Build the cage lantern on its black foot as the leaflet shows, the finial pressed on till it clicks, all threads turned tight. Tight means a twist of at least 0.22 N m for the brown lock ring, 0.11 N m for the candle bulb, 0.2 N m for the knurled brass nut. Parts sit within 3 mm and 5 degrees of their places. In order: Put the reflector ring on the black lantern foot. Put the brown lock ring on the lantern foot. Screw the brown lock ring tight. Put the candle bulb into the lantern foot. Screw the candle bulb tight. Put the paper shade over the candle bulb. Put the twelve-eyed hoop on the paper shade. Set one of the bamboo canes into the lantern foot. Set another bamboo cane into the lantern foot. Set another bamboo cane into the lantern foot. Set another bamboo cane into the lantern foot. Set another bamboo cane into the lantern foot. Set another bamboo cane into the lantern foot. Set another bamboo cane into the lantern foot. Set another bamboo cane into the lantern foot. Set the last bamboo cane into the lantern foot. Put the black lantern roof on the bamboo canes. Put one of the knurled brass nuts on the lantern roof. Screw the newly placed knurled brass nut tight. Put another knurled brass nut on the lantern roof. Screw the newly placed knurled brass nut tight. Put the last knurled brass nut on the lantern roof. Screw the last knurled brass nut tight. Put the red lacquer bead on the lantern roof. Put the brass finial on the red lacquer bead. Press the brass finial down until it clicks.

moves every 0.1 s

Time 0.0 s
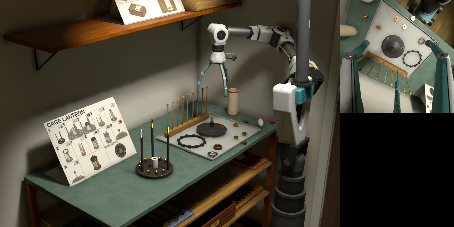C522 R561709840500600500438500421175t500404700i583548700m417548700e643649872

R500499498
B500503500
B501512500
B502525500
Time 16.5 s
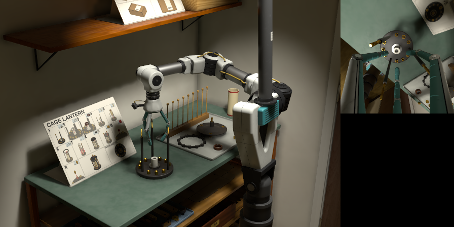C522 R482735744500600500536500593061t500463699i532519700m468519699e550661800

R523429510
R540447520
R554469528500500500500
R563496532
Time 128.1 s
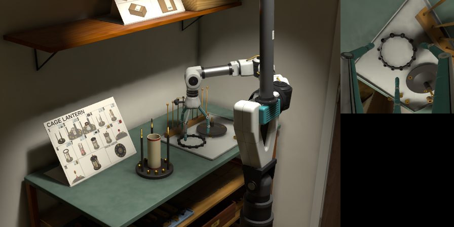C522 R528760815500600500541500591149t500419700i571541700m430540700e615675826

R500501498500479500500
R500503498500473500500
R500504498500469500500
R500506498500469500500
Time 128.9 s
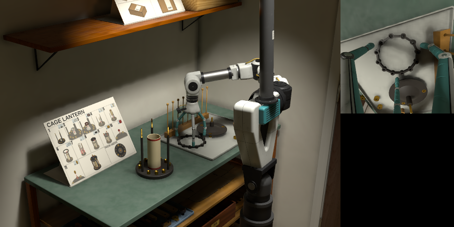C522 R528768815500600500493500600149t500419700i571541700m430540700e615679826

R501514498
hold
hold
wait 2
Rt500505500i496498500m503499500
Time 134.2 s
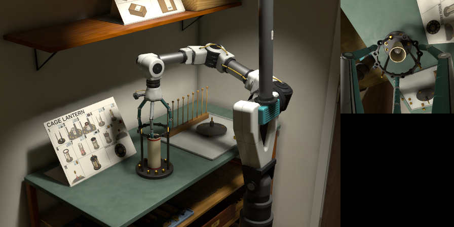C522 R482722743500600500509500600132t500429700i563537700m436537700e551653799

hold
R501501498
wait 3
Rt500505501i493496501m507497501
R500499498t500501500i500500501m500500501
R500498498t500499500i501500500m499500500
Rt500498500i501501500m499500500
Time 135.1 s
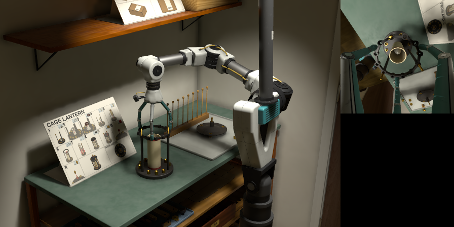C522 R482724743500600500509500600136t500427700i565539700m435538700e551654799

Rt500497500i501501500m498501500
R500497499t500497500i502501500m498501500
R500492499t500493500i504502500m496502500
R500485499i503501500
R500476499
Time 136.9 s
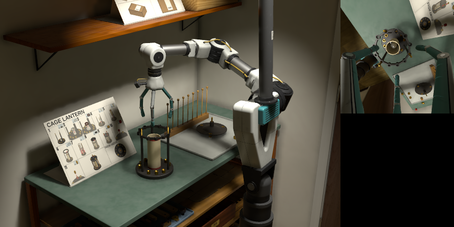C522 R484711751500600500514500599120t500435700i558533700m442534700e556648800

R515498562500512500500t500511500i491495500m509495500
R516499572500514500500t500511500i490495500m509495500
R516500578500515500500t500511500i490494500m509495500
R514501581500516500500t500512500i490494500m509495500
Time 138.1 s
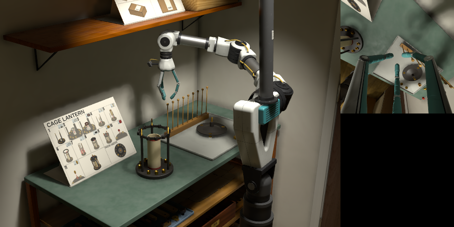C522 R496713823500600499557500582031t500480700i519511700m479512700e584654818

R504501528501506500500i496498500m505497500
R502500514t500508498i492495497m508495497
Rt500501500i499499500m502499500
Rt500498500
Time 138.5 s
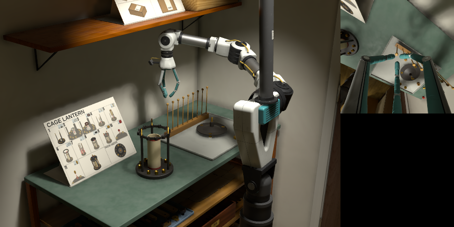C522 R497714830500600500562500579019t500484699i514508699m486508699e584655819

hold
hold
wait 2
R501505497
R502513496
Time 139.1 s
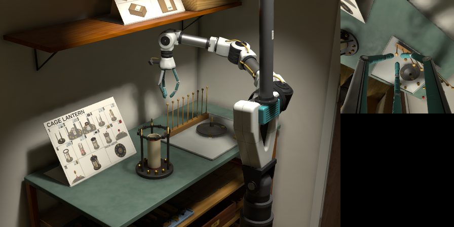C522 R497714830500600500562500579024t500481699i516509700m484509700e584655819

R502521496
R501524497
R500522498
R500518498
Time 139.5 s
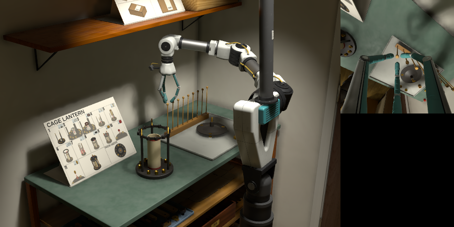C522 R497722830500600500562500579024t500481699i516509700m484509700e585658820

R500511498
hold
R501501498
hold
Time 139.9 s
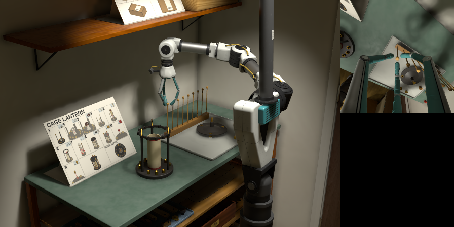C522 R497725830500600500562500579024t500481699i516509700m484509700e586660820

hold
hold
Rt500504501i495498500m505497500
hold
Rt500505500i495497500m505497500
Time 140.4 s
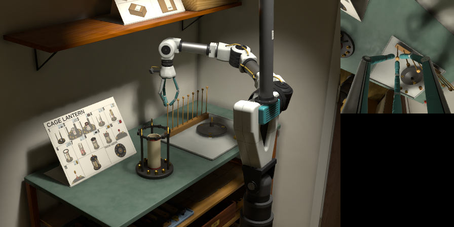C522 R497725830500600500562500579015t500485700i512507700m489507700e586660820

Rt500506500i495497500m505497500
Rt500506500i495497500m505497500
Rt500502500i499499500m505497500
Rt500505498i493496497m507496497
Rt500511495i487492493m513492493
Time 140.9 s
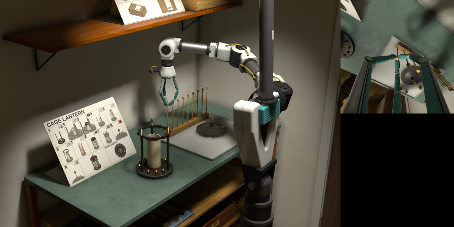C522 R497725830500600500562500579009t500488700i510506700m492505701e586660820

Ri486492494
hold
Rt500509497m512493495
hold
R500493499t500510497m513493495
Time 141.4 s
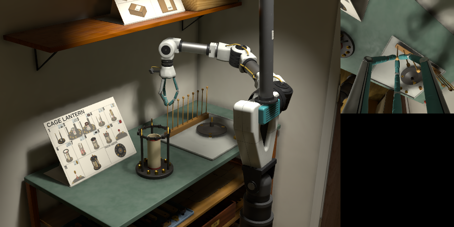C522 R497725830500600500562500579007t500490699i509505699m492505699e586660820

R500482499
R500472496t500510496i486491494m513492494
R501467492e500485496
R503470481t500511496m514492494
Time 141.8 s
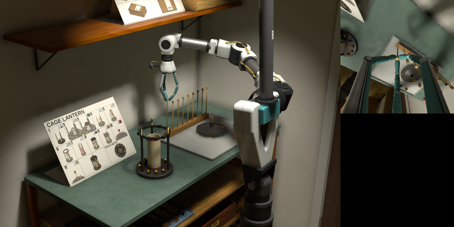C522 R497717829500600500562500579007t500490699i509505699m492505699e585657819

R505479467
R507485451i485490493
R509489439m515491493
R510489430t500512496i484490493
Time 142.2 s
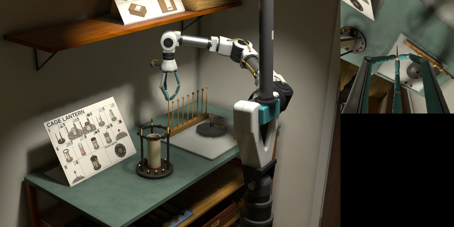C522 R499712813500600501562499579006t500490699i509505699m492505699e587653819

R511489426
R511489424e495489495
R511489424i483490493m516491493
R511490424t500513496
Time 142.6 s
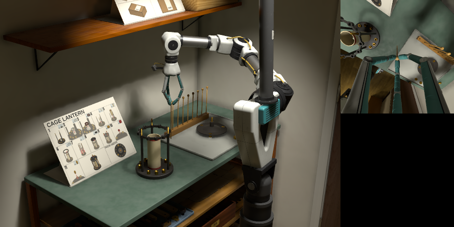C522 R502709792500600501562499579006t500490699i509505699m492505699e586649817

R511490424499500499500t500513495i483489492
R511490425m517490492
R511489425
R511489424
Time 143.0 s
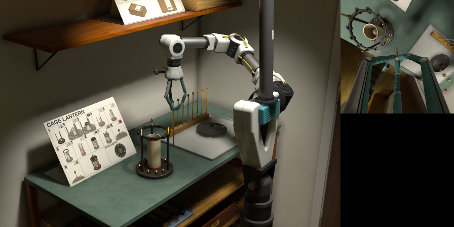C522 R505706765501600501562499579006t500490699i509505699m493505699e579645813

R511489424e473483479
R509487425e471479474
R506483425
R500476429499500499500
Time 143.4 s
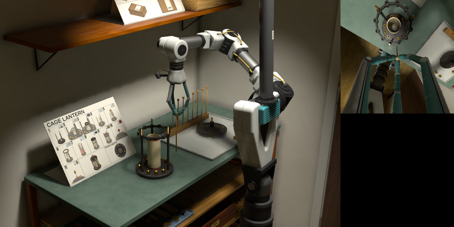C522 R508701740501600501562499579006t500490699i509505699m493505699e569638805

R492468434
R481458445
R472449458
R464443473
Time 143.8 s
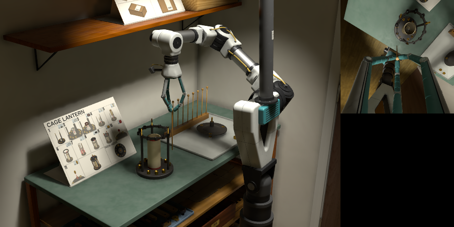C522 R501687723502600500562499579006t500490699i509505699m493505699e557630791

R459441488500500500500
R455442501e486479462
R453444509e490475459
R455459513500500500500e490481463
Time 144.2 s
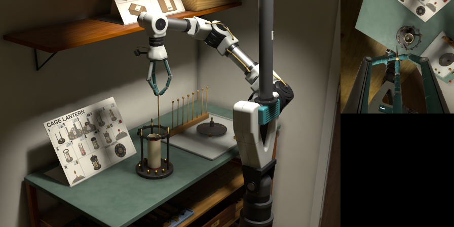C522 R488671723503600500562499579006t500490699i509505699m493505699e552623778

R460484513
R470508510
R481522506
R492521502
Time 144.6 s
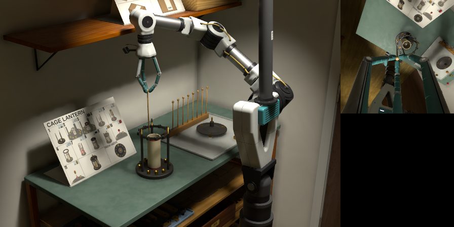C522 R477669727503600499562499579006t500490699i509505699m493505699e548623772

hold
hold
R500501499
hold
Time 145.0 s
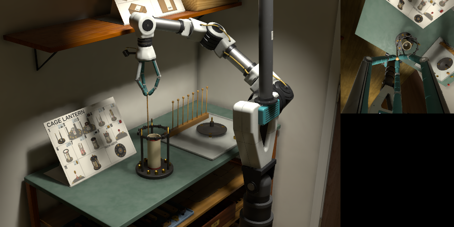C522 R476673727502600500561499579006t500490699i509505699m493505699e548624773

hold
R501499499501500501500
R501500498
R501503498
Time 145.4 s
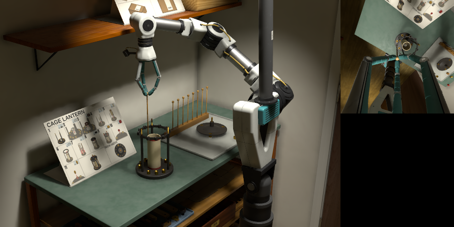C522 R476673727502600500562499579006t500490699i509505699m493505699e548624773

R501506498
R500508498501500500500
R500509499t500512496i482488492
R500509498
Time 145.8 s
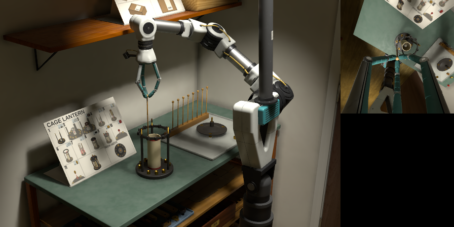C522 R476676728501600501561498579006t500490699i509505699m493505699e548624774

R501508498
R501506498
hold
hold
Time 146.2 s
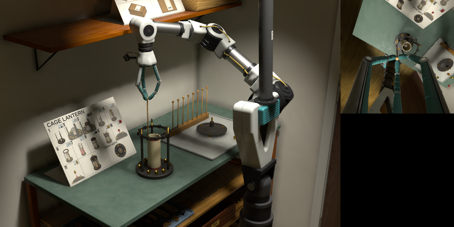C522 R476678727502600501561498579006t500490699i509505699m493505699e548625775

hold
R500499499
hold
R500504499
R500513498
R500526498
R500539499
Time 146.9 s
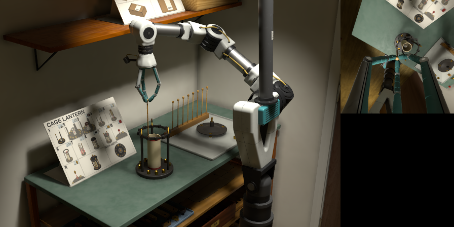C522 R476680728501600501562498579006t500490699i509505699m493505699e547627776

R500549499500500501500
R500556498e496522516
R500558498
R500556498
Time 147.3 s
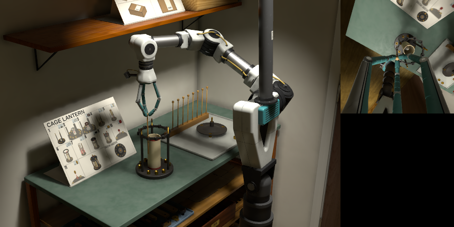C522 R476699728501600501562499579006t500490699i509505699m493505699e546634781

R500549498
R500540499
R501531499
R501523498
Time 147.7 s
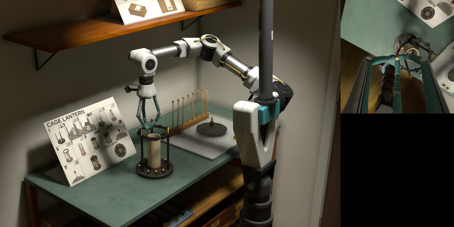C522 R476714728501600501562499579006t500490699i509505699m493505699e544640784

R501520498
R500517499
R500514498
hold
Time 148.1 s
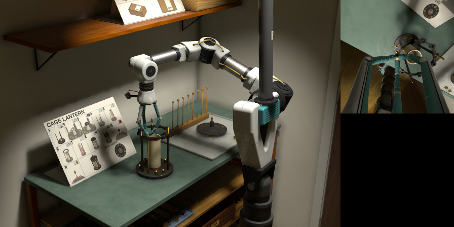C522 R476719728501600501562499579006t500490699i509505699m493505699e543643785

hold
hold
hold
hold
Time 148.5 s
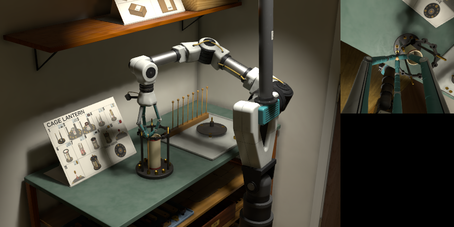C522 R476721727501600501562499579006t500490699i509505699m493505699e543644785

Rt500506498i490494496m508495497
R500498499t500499500i500500501m500500501
Ri501500500m499501500
Rt500499500i501501500
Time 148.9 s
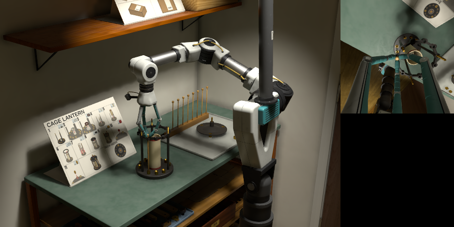C522 R476721728501600501562499579010t500488699i510506700m491505700e543643785

Rt500498500i501501499m499501499
R500497499t500498500i502501500m498501500
R501489499t500494500i505503500m494503500
R502480502t500496500
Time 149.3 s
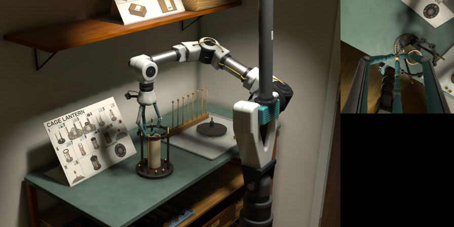C522 R476719728501600501562499579019t500483699i514508700m487508699e543643785

R505473513t500497500m496502500
R510473528
R516479548e530493530
R521487562500499500500e538498539
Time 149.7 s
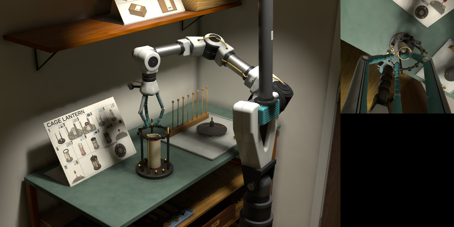C522 R479711738500600501562499579023t500482699i516509700m485509699e549640789

R523493571e543501542
R524496574
R524497574
R524498574500499499500
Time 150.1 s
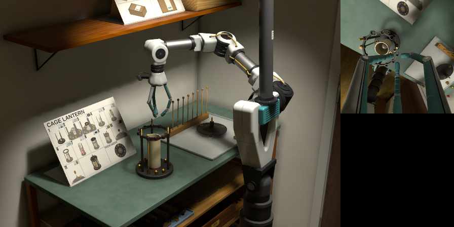C522 R488710763500600500561500579023t500482699i516509700m485509699e564641803

R523499575
R522500575
R520502576501499500500e540511524
R519503576e538509520
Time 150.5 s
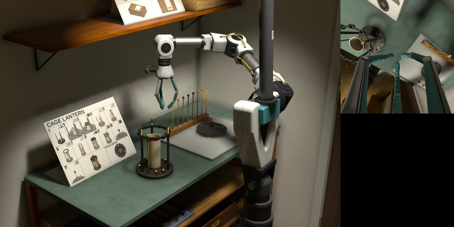C522 R495711788500600500560500580023t500482699i516509700m485509699e578645813

R517504576501499500500
R516505576
R514508576500499500500
R513510576
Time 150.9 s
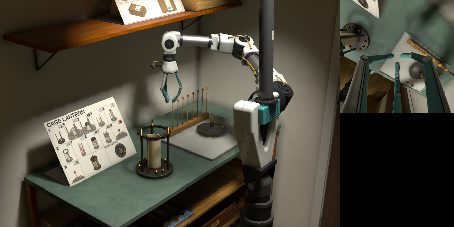C522 R500713813500600500559500581023t500482699i516509700m485509699e588648818

R511511573
R510512566
R507517550501499500500
R505522534
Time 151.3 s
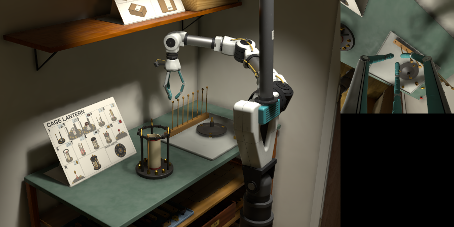C522 R503717833500600499559500581023t500482699i516509700m485509699e591653820

R503524517
R501521507
R500514500
hold
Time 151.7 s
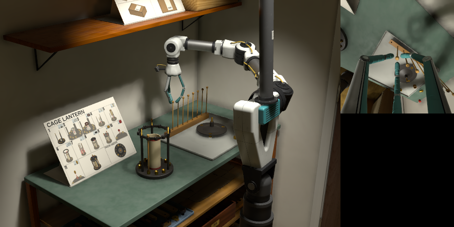C522 R504724838500600500558500581023t500482699i516509700m485509699e592657821

hold
hold
hold
Rt500505500i495497500m504497500
hold
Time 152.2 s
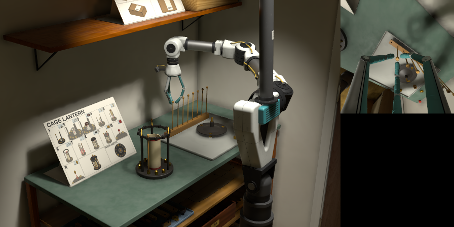C522 R504725838500600500558500581018t500485699i513508700m487508700e592657821

Rt500504500i495497500m504497500
Rt500505500i495497500m504498500
Ri495497500m504498500
Rt500501500i495497500m505498500
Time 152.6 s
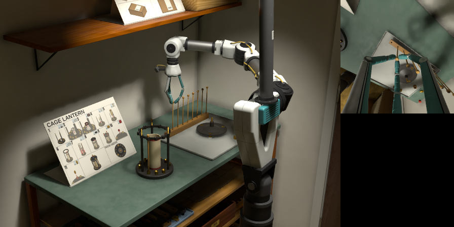C522 R504725838500600500558500581009t500489700i509505700m490506700e592657821

Rt500504498i494496497m506496497
Rt500510496i488493494m512493494
Rt500514494i482490491m517490492
hold
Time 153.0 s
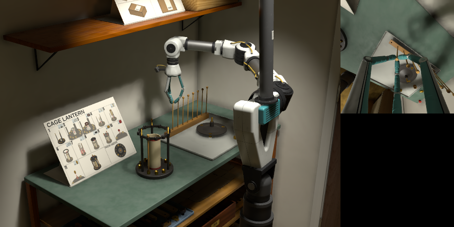C522 R504725838500600500558500581007t500490699i508504699m491505699e592657821

hold
Rt500512496
R500493499
R500482499e499490497
R501471496e500485496
R503462490e501484496
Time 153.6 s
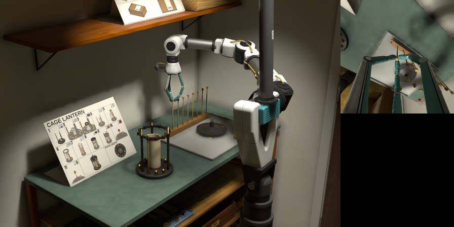C522 R504722838500600500558500581006t500490698i507504699m491505699e592654821

R507465477e506488498
R511474461e513490500
R516484446
R520488434
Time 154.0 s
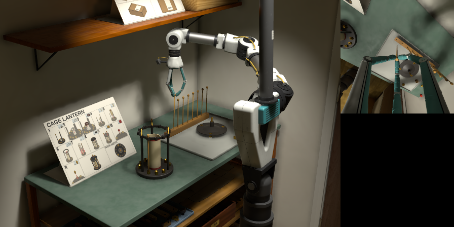C522 R507712828500600500558500581006t500490698i507504699m491505699e595650820

R521490428
R521489425
R518487424e504489497
R515482424499500499500e497485494
